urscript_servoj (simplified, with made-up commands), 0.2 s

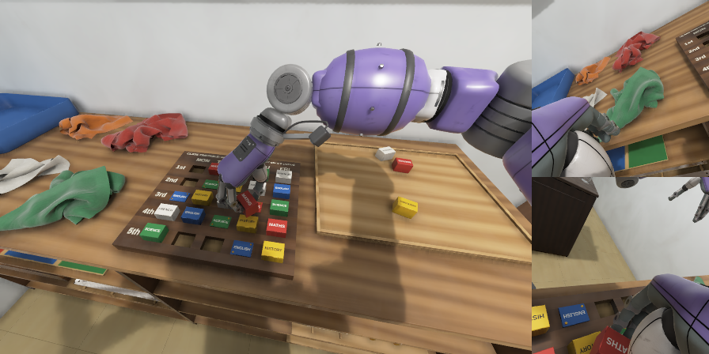R joints 128 37 -95 103 121 -62 -54, 449 -19 894, 2 0 -100, -36 93 -1, 25, tips 14 25 124, 24 65 126, 6 66 125, -10 43 56. L joints 7 57 79 124 84 -107 2, 300 474 993, 0 0 -100, -100 0 0, 96, tips 15 12 123, 21 -106 124, 4 -106 125, -13 -107 122. Torso joints 324. Base. Head -10 44. Camera 195 -15 1208, 70 -13 -70, -18 -98 0
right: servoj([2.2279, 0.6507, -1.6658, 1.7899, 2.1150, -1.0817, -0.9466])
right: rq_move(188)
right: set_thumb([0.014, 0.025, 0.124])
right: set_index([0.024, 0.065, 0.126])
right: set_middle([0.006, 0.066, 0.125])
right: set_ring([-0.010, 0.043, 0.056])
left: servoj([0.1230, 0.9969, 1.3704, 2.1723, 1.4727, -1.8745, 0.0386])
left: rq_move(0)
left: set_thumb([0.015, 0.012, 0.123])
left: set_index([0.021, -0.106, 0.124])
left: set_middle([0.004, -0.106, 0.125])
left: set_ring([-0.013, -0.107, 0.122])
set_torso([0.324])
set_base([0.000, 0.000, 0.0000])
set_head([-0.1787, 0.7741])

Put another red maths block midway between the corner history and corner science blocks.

right: servoj([2.1923, 0.4746, -1.6285, 1.6811, 2.1966, -1.2489, -1.2249])
right: rq_move(227)
right: set_thumb([0.016, 0.040, 0.121])
right: set_index([0.023, 0.056, 0.124])
right: set_middle([0.006, 0.061, 0.123])
right: set_ring([-0.010, 0.043, 0.055])
left: servoj([0.1212, 0.9922, 1.3668, 2.1728, 1.4698, -1.8713, 0.0354])
set_torso([0.325])
set_base([0.000, 0.000, -0.0004])
